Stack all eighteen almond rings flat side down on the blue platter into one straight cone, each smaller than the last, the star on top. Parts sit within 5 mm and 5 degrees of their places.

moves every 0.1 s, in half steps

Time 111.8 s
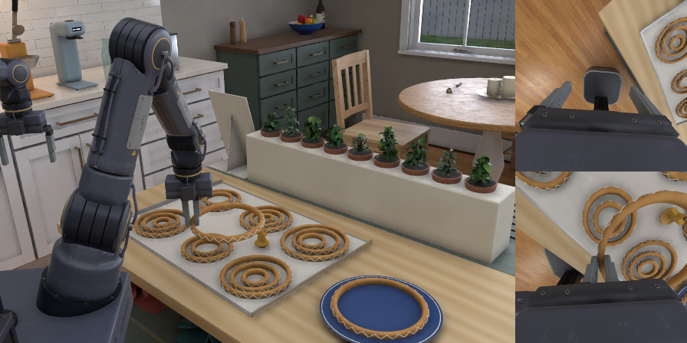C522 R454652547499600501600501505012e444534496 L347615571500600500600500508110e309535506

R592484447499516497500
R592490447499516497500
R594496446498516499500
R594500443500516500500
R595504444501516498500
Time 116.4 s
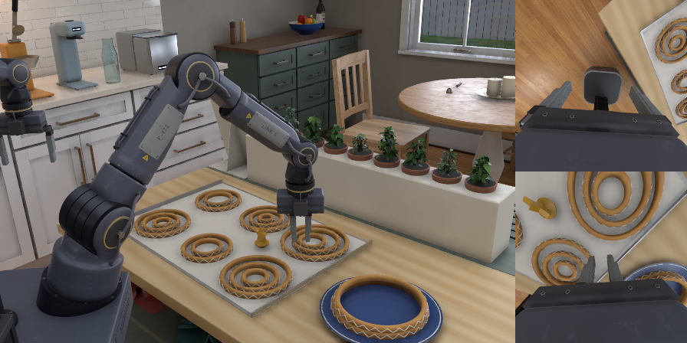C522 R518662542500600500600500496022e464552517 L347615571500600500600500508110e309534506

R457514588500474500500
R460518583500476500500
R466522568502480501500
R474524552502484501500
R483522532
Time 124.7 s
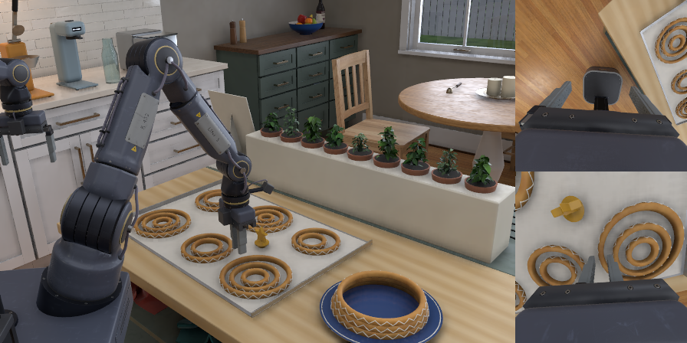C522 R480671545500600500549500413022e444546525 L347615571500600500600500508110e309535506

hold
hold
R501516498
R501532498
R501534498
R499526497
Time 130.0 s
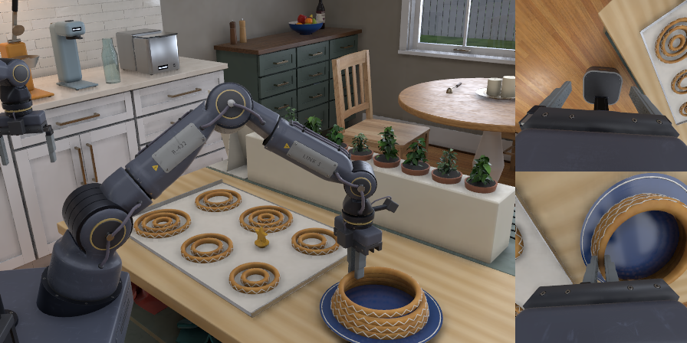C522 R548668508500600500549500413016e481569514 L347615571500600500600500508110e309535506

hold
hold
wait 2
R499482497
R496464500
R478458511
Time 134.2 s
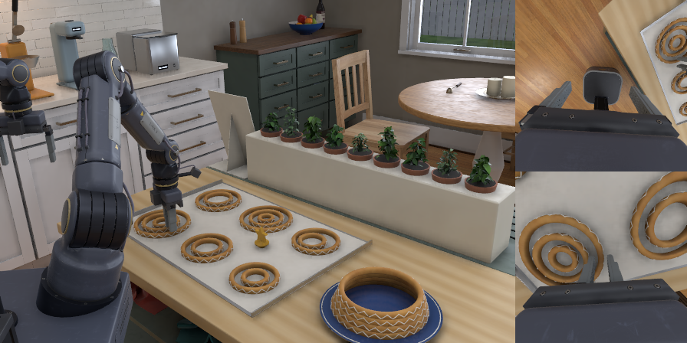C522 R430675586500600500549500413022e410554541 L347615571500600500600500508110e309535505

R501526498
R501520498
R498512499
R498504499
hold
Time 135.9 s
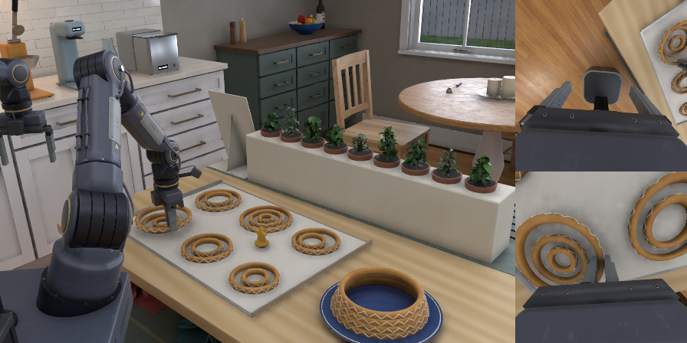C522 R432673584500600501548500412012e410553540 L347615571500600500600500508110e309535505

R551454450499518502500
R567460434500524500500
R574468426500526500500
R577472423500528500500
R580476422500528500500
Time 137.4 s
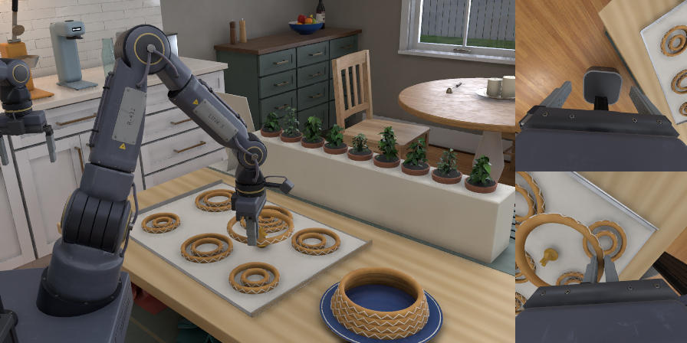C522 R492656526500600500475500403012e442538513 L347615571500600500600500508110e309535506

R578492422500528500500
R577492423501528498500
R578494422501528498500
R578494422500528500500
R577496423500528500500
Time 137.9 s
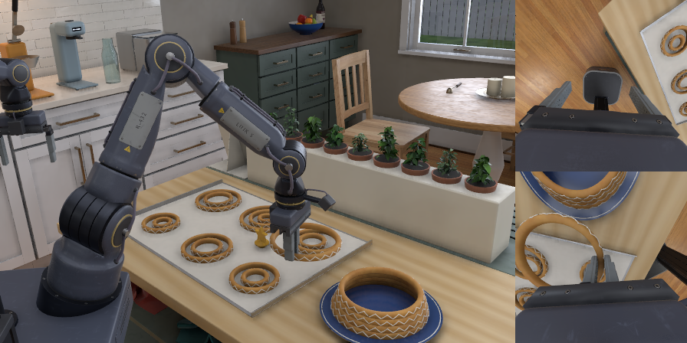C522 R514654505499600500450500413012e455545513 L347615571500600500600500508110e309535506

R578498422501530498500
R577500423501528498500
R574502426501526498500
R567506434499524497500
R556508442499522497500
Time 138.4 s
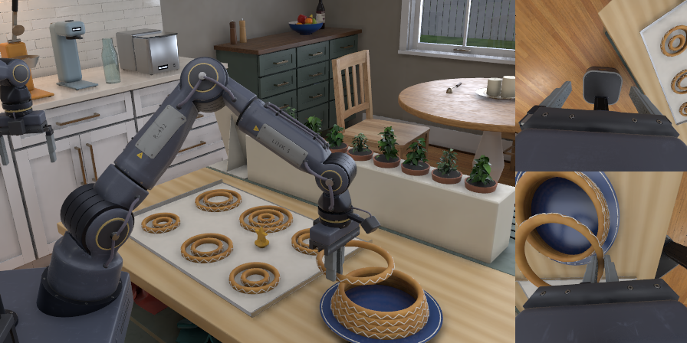C522 R535655485500600500430500429012e472557512 L347615571500600500600500507110e309535506

R547510450500518500500
R532512465501512498500
R518512478501506498500e522528498
R507508490e512518502
R502504496
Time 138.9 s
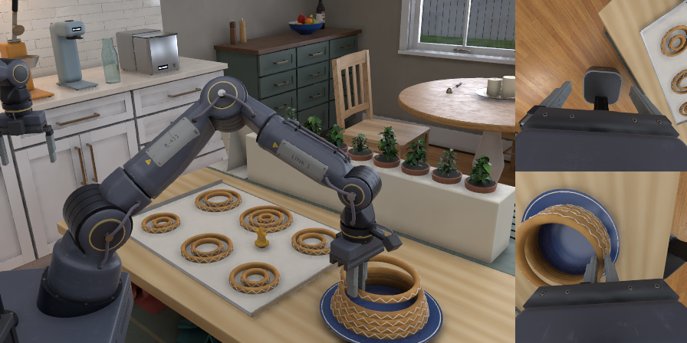C522 R543659477500600500423500436012e480566510 L347615571500600500600500508110e309535506

R499500497
hold
hold
R498510499500502500500
R499520497
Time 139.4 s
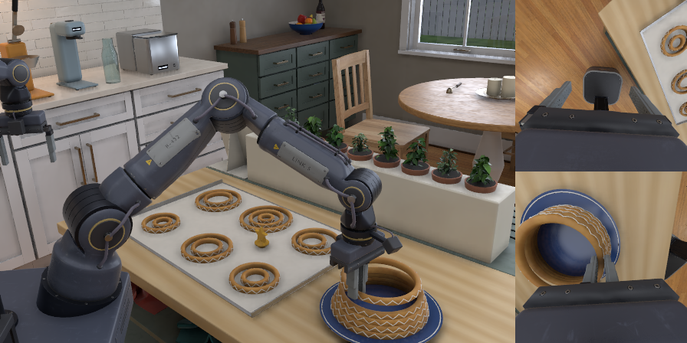C522 R543661477500600500422500437012e481567511 L347615571500600500600500508110e309535506

R499522497
R499514497
R498510499
R498506499500500500510
hold
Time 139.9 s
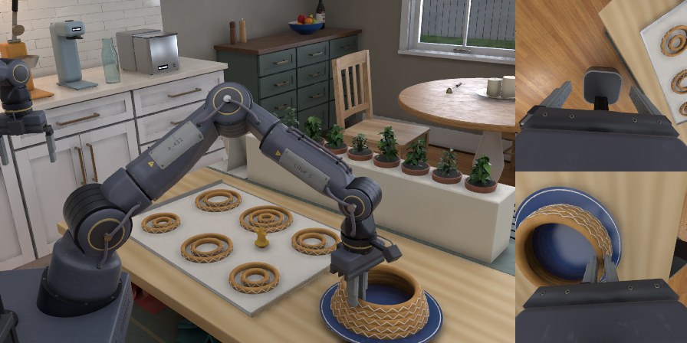C522 R543664477500600500422500437012e482569511 L347615571500600500600500508110e309535506

hold
hold
hold
hold
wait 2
R499482497
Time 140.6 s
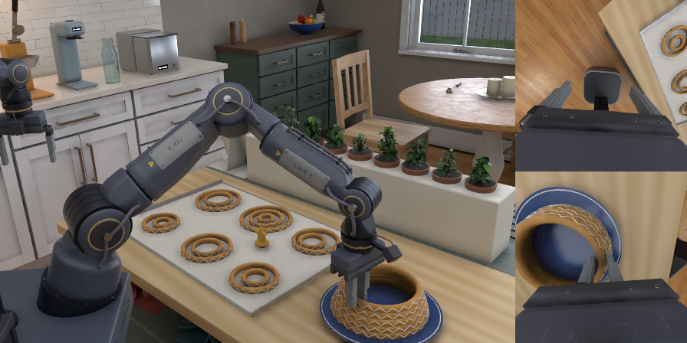C522 R543664477500600500422500437022e482569511 L347615571500600500600500508110e309535506

R497464501501498498500
R491456518501494498500
R482454538500490500495
R472458562500484500500
R465464579500480500500
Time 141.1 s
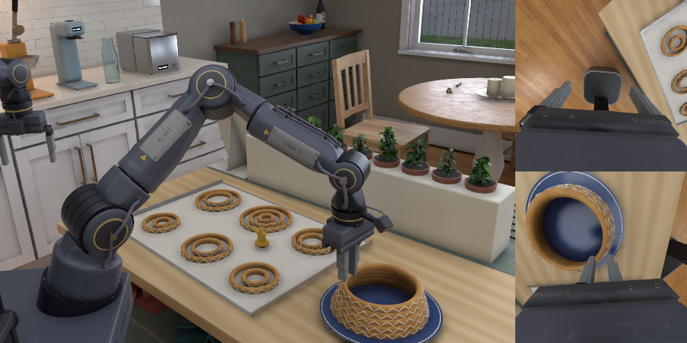C522 R539653488501600500429501430017e475560513 L347615571500600500600500508110e309535506

R462470588500476500500
R461476590499476502500
R460482592500476500500e453476525
R460486596502476501500
R458488596502476501500
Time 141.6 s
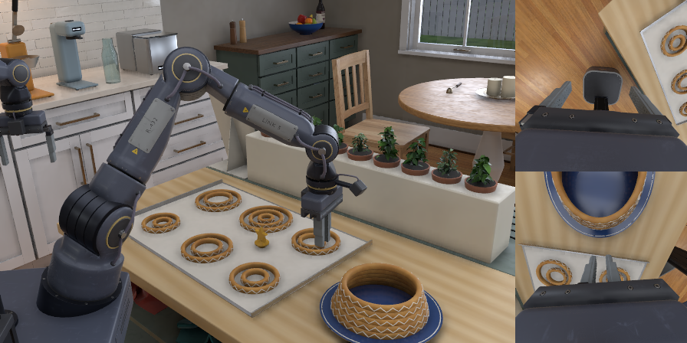C522 R528648513500600500447500415017e461552519 L347615571500600500600500508110e309535506

R459490594500476500500
R458492596500474500500
R459496594500474500500
R459500594500476500500
R459502594502476501500
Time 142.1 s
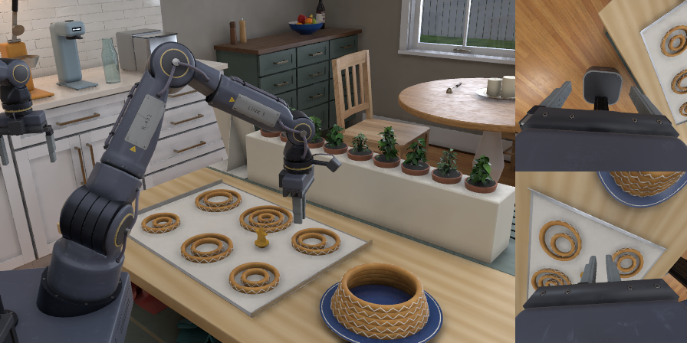C522 R517647540500600500468500405017e452549524 L347615571500600500600500508110e309535506

R459506594502476501500e477514535
R460510592500476500500
R459516594500476500500
R461520590500476500500
R461526590502476501500
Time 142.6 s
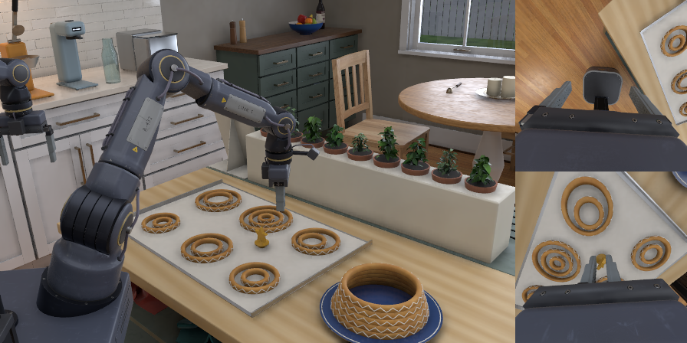C522 R507652566500600499490499400017e446554534 L347615571500600500600500508110e309535506

R463534587502476501500
R466546577501480498500
R472552565501484498500
R478552545502488501500
R488550527502492501500
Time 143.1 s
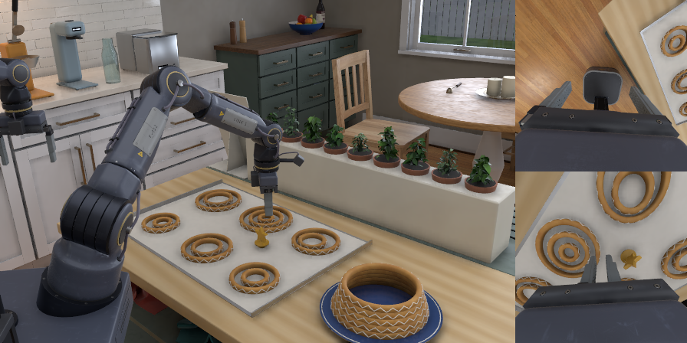C522 R500665583500600500506500400017e445565544 L347615571500600500600500508110e309535505

R493540512
R495530504
R498514499
R498506499
hold
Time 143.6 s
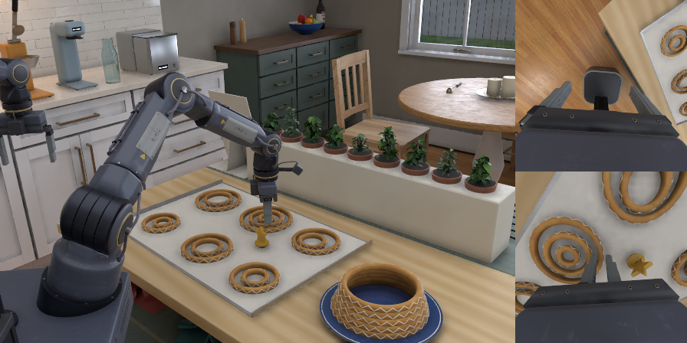C522 R499671585500600500507500400017e446569547 L347615571500600500600500508110e309535505

hold
hold
R499512497
R499528497
R498532499
R498526499
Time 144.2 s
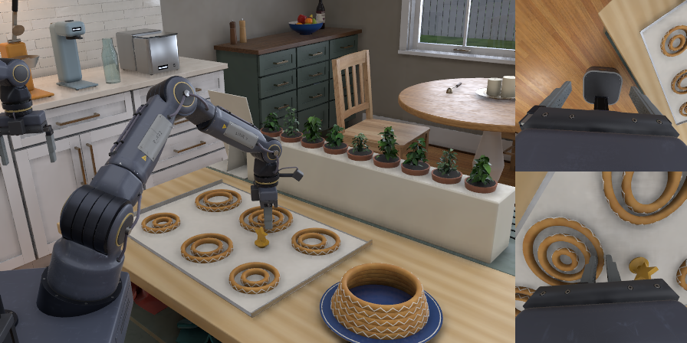C522 R500676585500600500507500400017e447572548 L347615571500600500600500508110e309535505

R498518499
R499512497
hold
hold
R498498499500498500483
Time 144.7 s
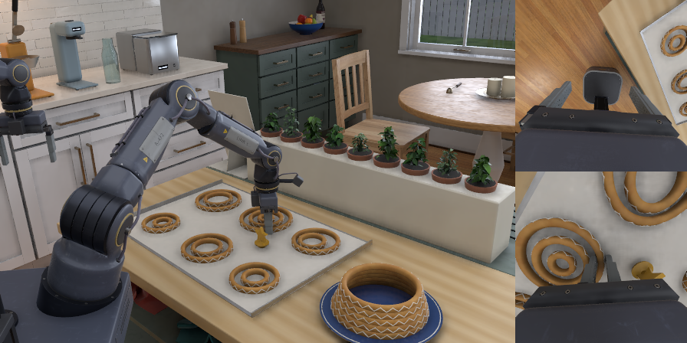C522 R500680585500600500507500400017e448574549 L347615571500600500600500508110e309535505

hold
hold
hold
hold
hold
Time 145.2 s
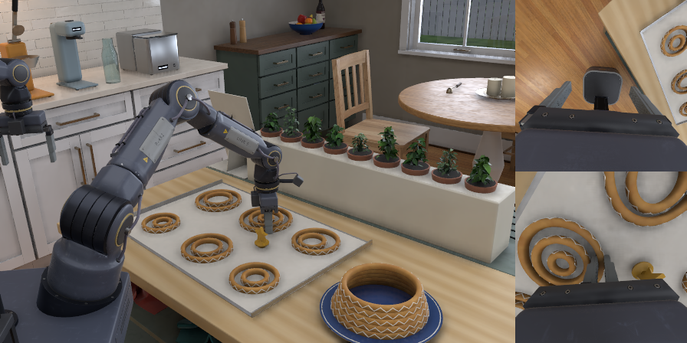C522 R500680585500600500508500400011e448574549 L347615571500600500600500508110e309535505

R499478497e491492500
R499460497
R502442492
R506430480500502500500
R517422459500504500500
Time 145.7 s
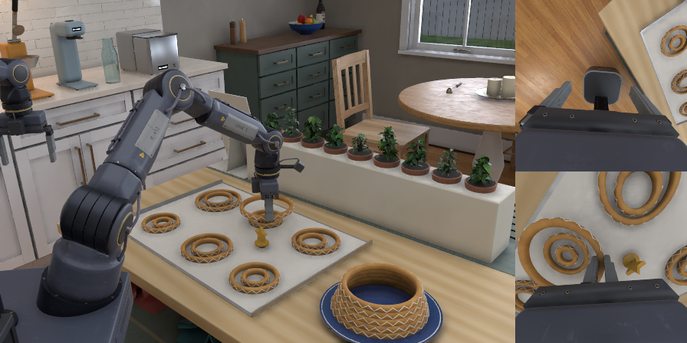C522 R501666582500600500507500400011e446567546 L347615571500600500600500508110e309535505

R528422438500504500500
R538432420500506500500
R541446411500506500500
R544458405500506500500
R546466400500506500500e519474460
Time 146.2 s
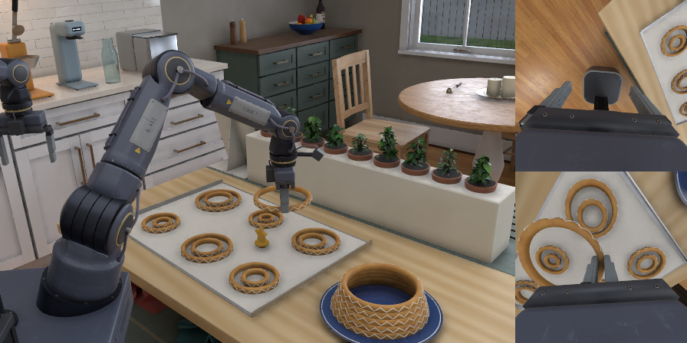C522 R512651559500600500502500400011e449554533 L347615571500600500600500508110e309535506

R547472398500506500500
R546478400500508500500
R546482400500508500500
R547486398500506500500
R547490398498506499500
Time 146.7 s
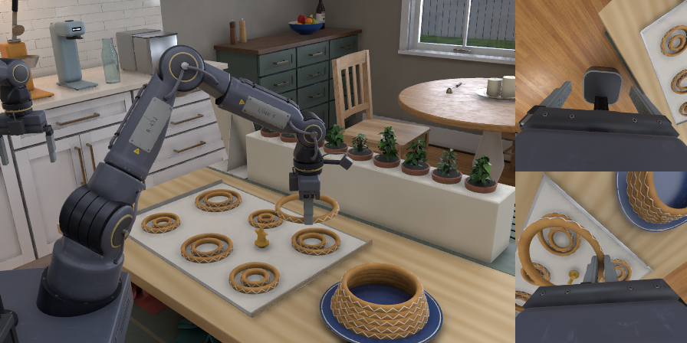C522 R525647532499600500496500400011e456551522 L347615571500600500600500508110e309535506

R548492397499508497500
R550494398501508498500
R549498395500506500500
R547502398500506500500
R546504400501506498500
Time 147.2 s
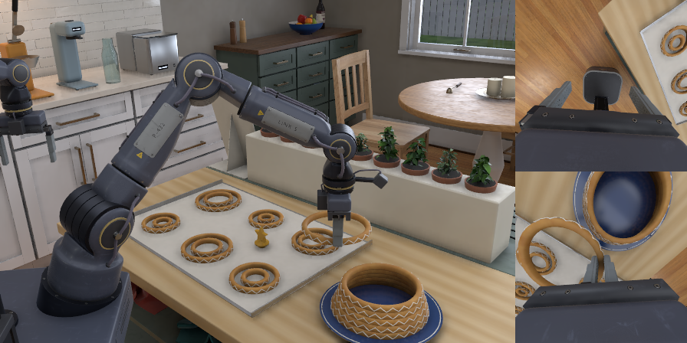C522 R539647505500600500489500401011e467554514 L347615571500600500600500508110e309535506

R548506397501506498500e551536477
R546508400500508500500
R545512404500508500500
R541516411
R532518427501504498500
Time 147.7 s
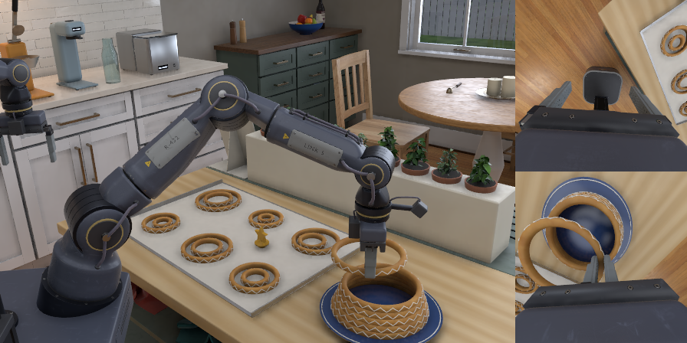C522 R551651480500600500484500401011e481564506 L347615571500600500600500508110e309535506

R528520440
R518520458498504499500
R510518473
R504510488
R501504494
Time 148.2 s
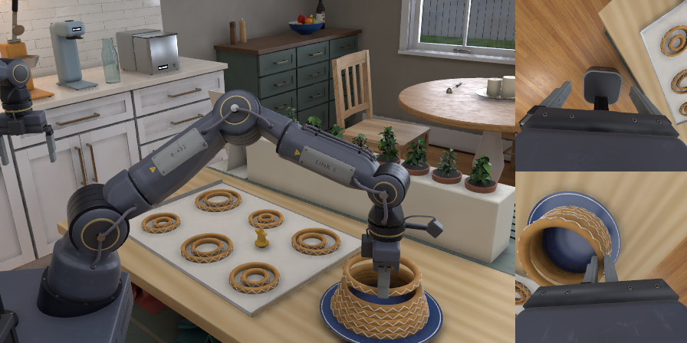C522 R555656472500600500481499402011e487571501 L347615571500600500600500508110e309535506

hold
hold
hold
R497508501
R497518501503500499500
R497522501
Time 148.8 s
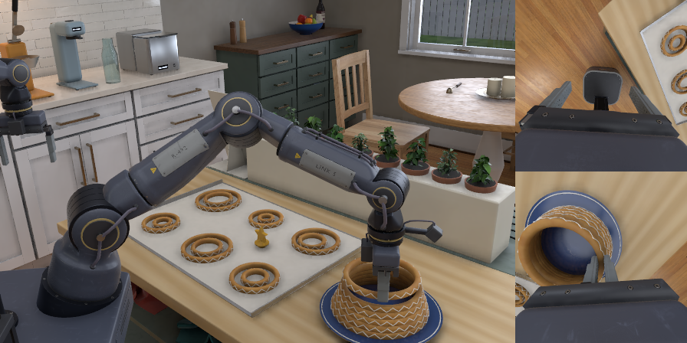C522 R555658472500600500481500402011e488572501 L347615571500600500600500508110e309535506

R498516499
R498510499
R499506497500500500511
hold
hold
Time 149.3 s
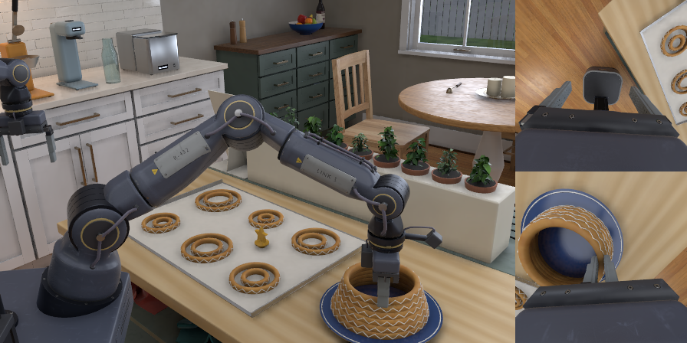C522 R555661472500600500481500402018e488573501 L347615571500600500600500508110e309535506

hold
hold
hold
R496482498
R495466502
R485460519500498500500
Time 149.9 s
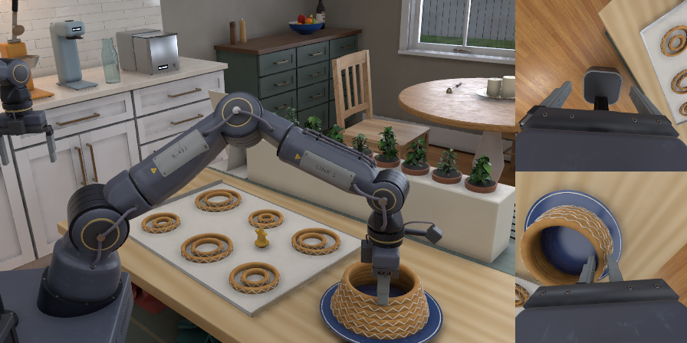C522 R555657472500600500481500402022e487571501 L347615571500600500600500508110e309535506

R471466541
R458474566500496500500
R447482583500494500500e449456545
R441490589500494500500
R444494588500494500500
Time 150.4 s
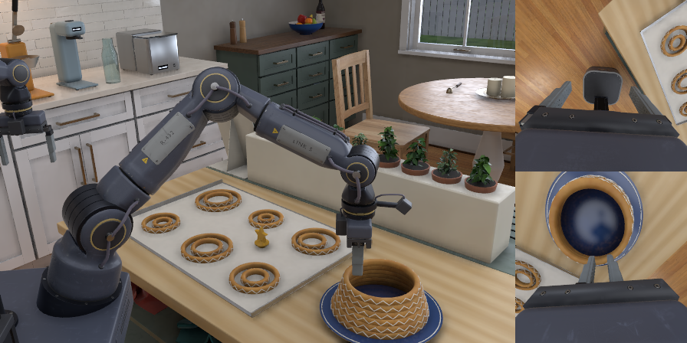C522 R543652491500600500485500401022e475560510 L347615571500600500600500508110e309535506

R443496590500494500500
R440498591499494502500
R441500589499494502500
R443502590500494500500
R442504592502492501500
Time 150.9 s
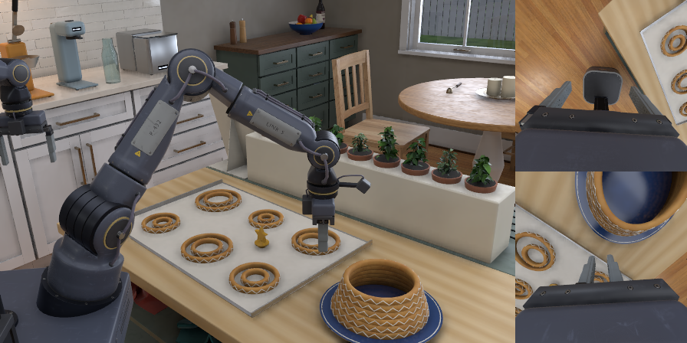C522 R528652515500600500491500400022e462551517 L347615571500600500600500508110e309535506

R440504591502494501500
R442504587500494500500e461492531
R440504591500494500500e459498535
R443506590500494500500
R444508588500494500500
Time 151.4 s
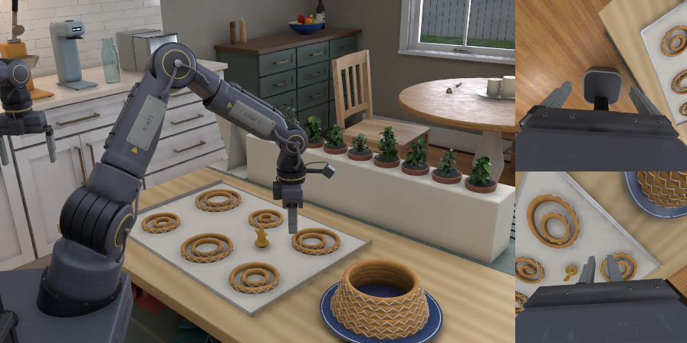C522 R513654540500600500497500400022e451549525 L347615571500600500600500508110e309535506

R443508590502494501500
R441508589502494501500
R441508589500494500500
R443508590500494500500
R443510590502494501500
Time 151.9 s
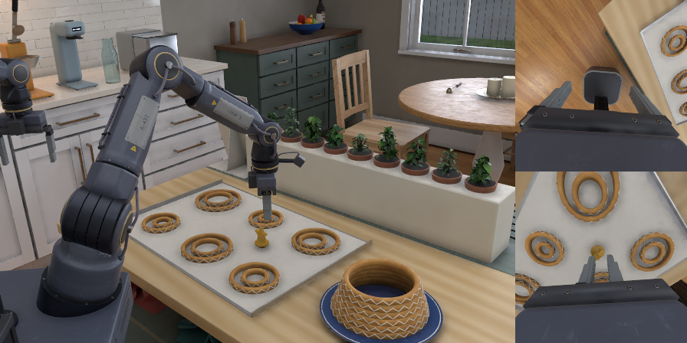C522 R498657565500600499503499400022e442552534 L347615571500600500600500508110e309535506

R444510588502494501500
R441510589501492498500e463530544
R442512587501492498500
R441514589502494501500
R445514586502494501500
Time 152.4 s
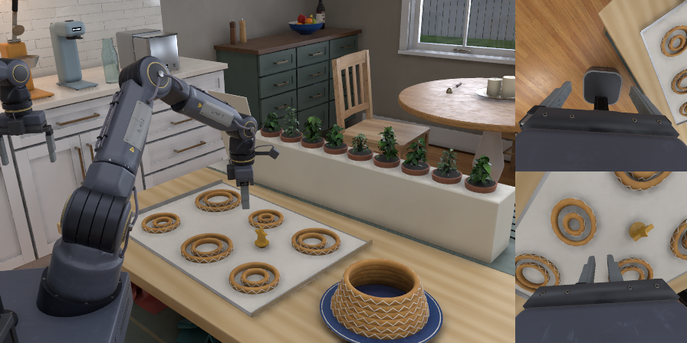C522 R483660590500600500509500400022e433560545 L347615571500600500600500508110e309535505

R443516590500494500500
R445518586500494500500
R446520584
R451520576503496499500
R457520563502494501500
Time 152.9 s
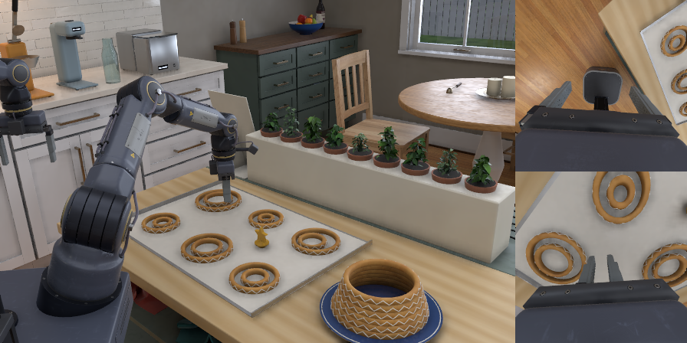C522 R468666613500600500514500401022e428574555 L347615571500600500600500508110e309535505

R466518550
R477518535
R487516520501498498500
R494508508
R497504501
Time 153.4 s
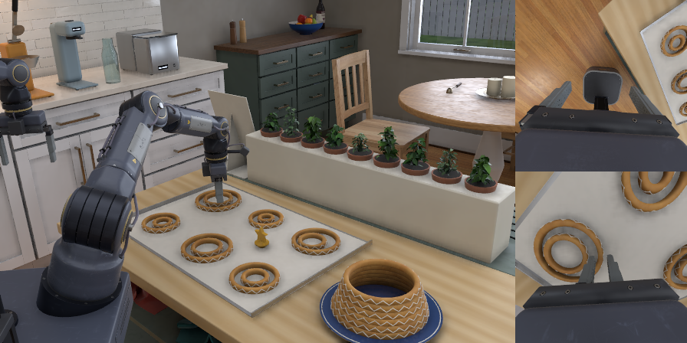C522 R463671622500600500516499401022e427582559 L347615571500600500600500508110e309535505

hold
hold
hold
R500514500
R500530500
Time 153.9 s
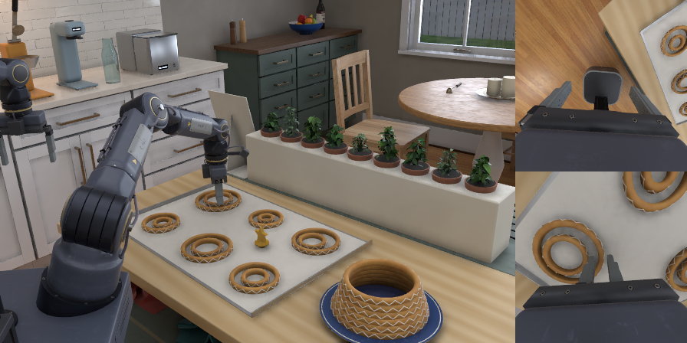C522 R463673622500600500516500401022e427583559 L347615571500600500600500508110e309535505

R501534498
R499526497
R499518497
R499512497
hold
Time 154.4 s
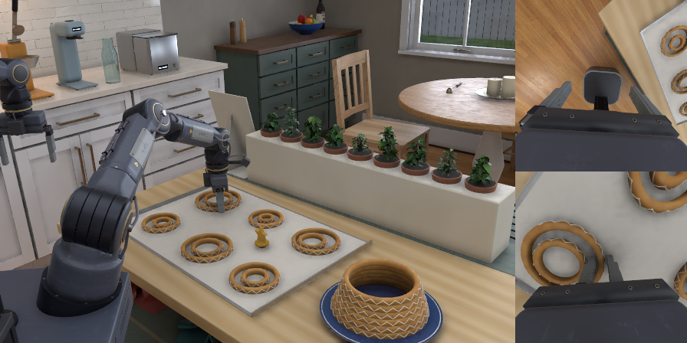C522 R463679622500600500516500401022e428587560 L347615571500600500600500508110e309535505

hold
R496498498502500501478
hold
R499498497500500500500
hold
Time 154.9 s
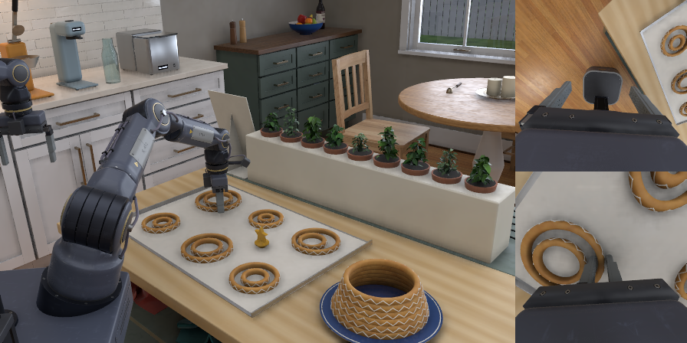C522 R463679622500600500516500401014e428587560 L347615571500600500600500508110e309535505

hold
hold
hold
hold
R498480499
R500462496e493484496
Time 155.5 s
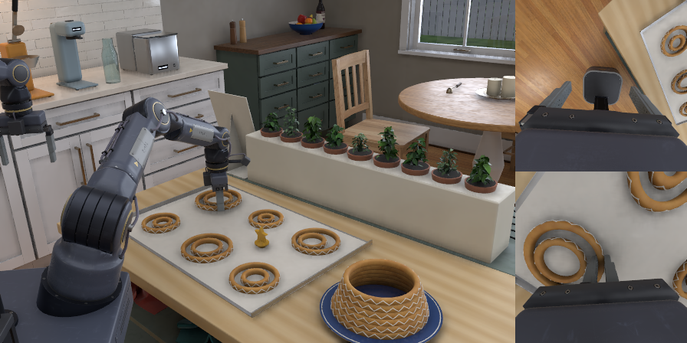C522 R463677622500600500516500401012e428587560 L347615571500600500600500508110e309535505

R511454479
R525454457500502500500
R539456435
R547462421500502500500
R554468411500504500500
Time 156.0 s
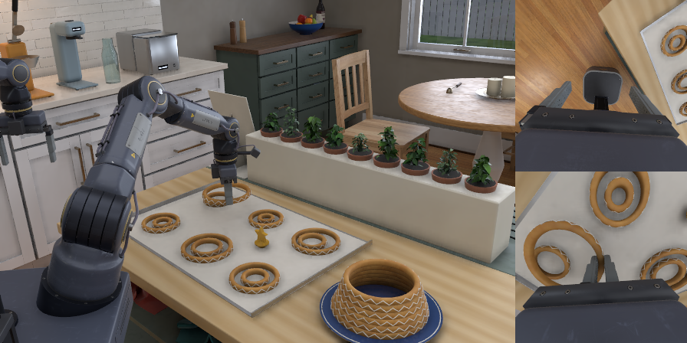C522 R473666607500600500515500401012e429572554 L347615571500600500600500507110e309535505

R558470408
R555474409500502500500
R555476409500504500500e522460467
R556478408
R556478408498504499500
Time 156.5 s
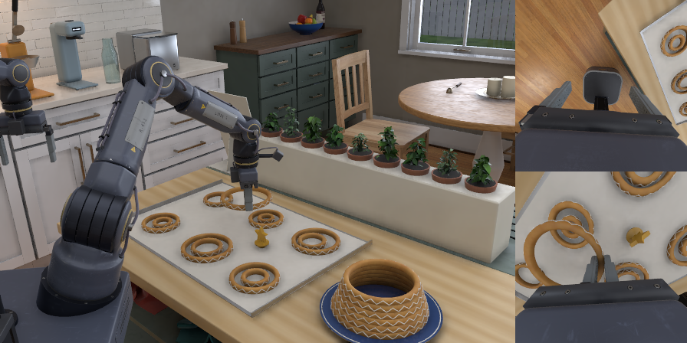C522 R488660583500600500512500401012e436559543 L347615571500600500600500508110e309534506

R558478408
R555480409500502500500
R555482409500504500500
R556482408
R556482408500502500500
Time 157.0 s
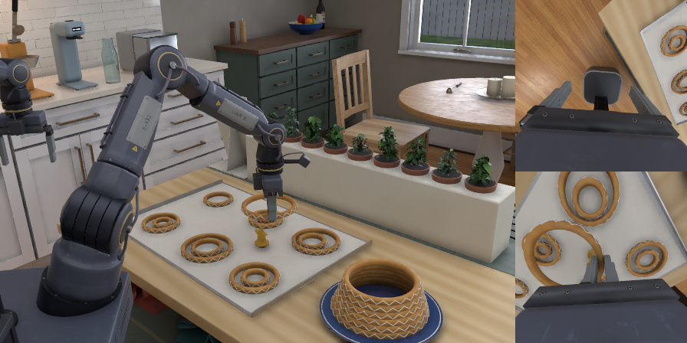C522 R504656558500600500509500400012e445551532 L347615571500600500600500508110e309534506

R555484409500504500500
R555484409
R556484408500504500500
R556486408e532502474
R556486408500502500500
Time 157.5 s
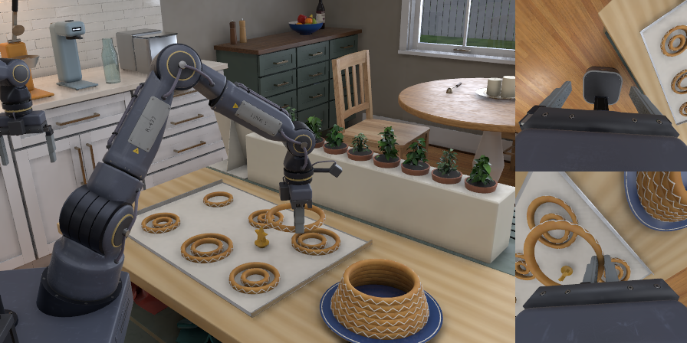C522 R519652533499600500506500400012e455550522 L347615571500600500600500508110e309535506

R554486411501504498500
R559486407
R556490408500504500500
R557490406
R555490409498502499500
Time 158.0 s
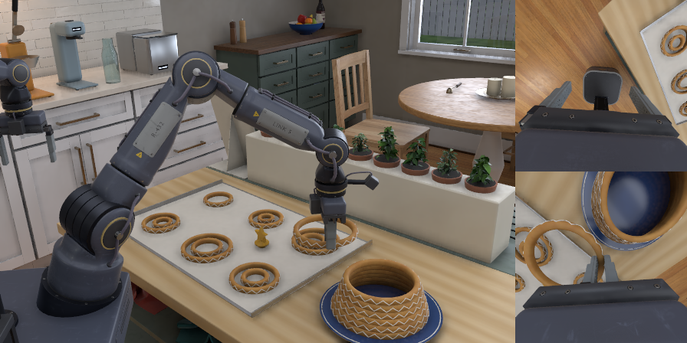C522 R535650508500600500503500400012e466553515 L347615571500600500600500508110e309535506

R556492408499504497500
R557494406501504498500
R557494406
R554498411500502500500
R550500418500504500500
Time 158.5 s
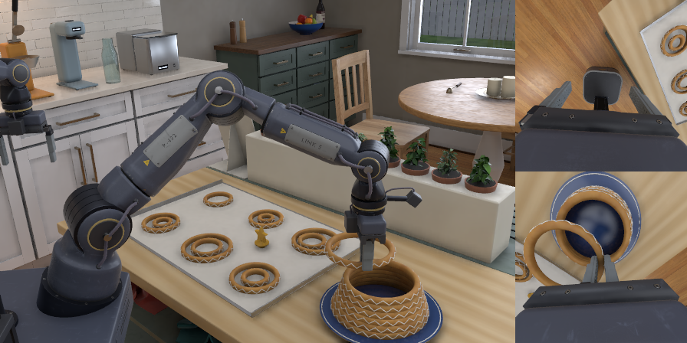C522 R551649484500600500500500400012e479562507 L347615571500600500600500508110e309535506

R542502430
R533506443501502498500
R522510459e526532485
R513510475
R507506488
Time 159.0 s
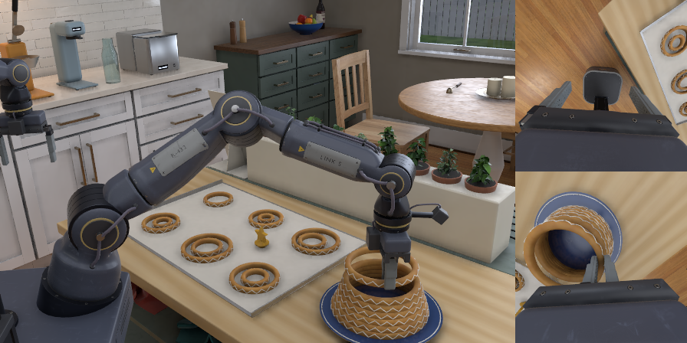C522 R558652473500600500499500400012e487571500 L347615571500600500600500508110e309535506

R501504494
hold
hold
hold
R498508499
R498520499
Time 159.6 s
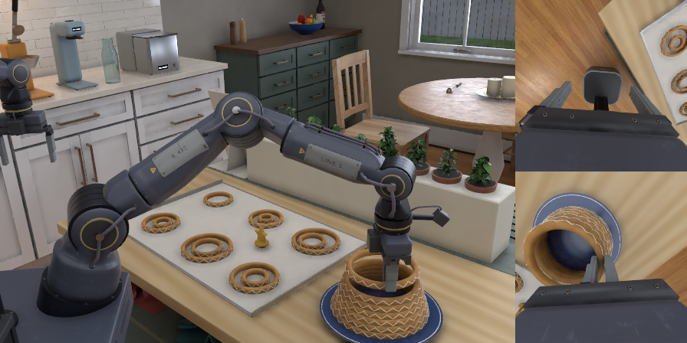C522 R558653473500600500499500400012e488572500 L347615571500600500600500508110e309535506

R499522497
R499516497
R498510499
R496506498500500500510
hold
